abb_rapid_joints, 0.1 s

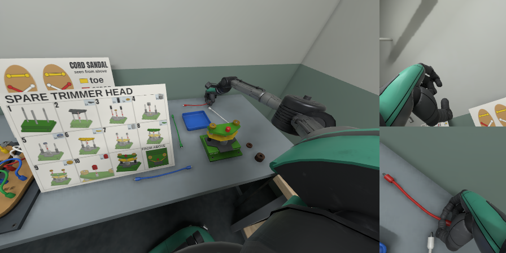R joints 71 58 -67 53 82 -44 5, 638 -504 5, 2 10 -100, 98 -18 1, 0, tips 18 37 107, 19 52 108, 7 45 62, -11 43 55, -22 42 50. L joints 100 46 -26 115 44 -96 36, 476 232 586, 76 0 -66, -66 0 -76, 15, tips 17 -25 107, 17 -68 108, 7 -43 75, -10 -40 66, -21 -39 60. Torso joints 250. Base. Head -30 38. Camera 126 -44 456, 60 -40 -70, -50 -86 6
T_ROB_R: MoveAbsJ [70.5,57.8,-67.4,53.3,81.9,-44.1,4.7], vmax, fine, tool0;
T_ROB_R: g_MoveTo 0.0;
T_ROB_R: Set_thumb [18.0,37.2,106.9];
T_ROB_R: Set_index [19.0,51.5,108.3];
T_ROB_R: Set_middle [6.9,45.5,61.6];
T_ROB_R: Set_ring [-10.5,43.3,55.5];
T_ROB_R: Set_little [-22.4,41.9,50.2];
T_ROB_L: MoveAbsJ [99.8,45.6,-25.9,115.0,43.9,-96.4,35.6], vmax, fine, tool0;
T_ROB_L: g_MoveTo 15.2;
T_ROB_L: Set_thumb [17.1,-25.5,106.6];
T_ROB_L: Set_index [17.2,-68.1,107.7];
T_ROB_L: Set_middle [6.5,-43.3,74.5];
T_ROB_L: Set_ring [-9.9,-40.1,66.1];
T_ROB_L: Set_little [-21.4,-39.5,59.5];
Set_torso [249.7];
Set_base [0.0,0.0,0.0];
Set_head [-30.4,38.3];

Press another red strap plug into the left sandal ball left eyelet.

T_ROB_R: MoveAbsJ [70.5,57.7,-67.5,53.3,81.8,-44.1,4.8], vmax, fine, tool0;
T_ROB_R: g_MoveTo 0.4;
T_ROB_R: Set_thumb [19.0,46.6,101.6];
T_ROB_R: Set_index [21.2,42.4,102.5];
T_ROB_R: Set_middle [6.9,45.5,62.8];
T_ROB_R: Set_ring [-10.3,42.8,55.6];
T_ROB_R: Set_little [-22.0,41.9,50.1];
T_ROB_L: g_MoveTo 15.3;
T_ROB_L: Set_thumb [16.8,-25.3,106.6];
T_ROB_L: Set_index [16.7,-68.1,107.6];
T_ROB_L: Set_middle [6.5,-43.3,74.6];
T_ROB_L: Set_ring [-10.0,-40.3,65.6];
T_ROB_L: Set_little [-21.2,-39.5,59.6];
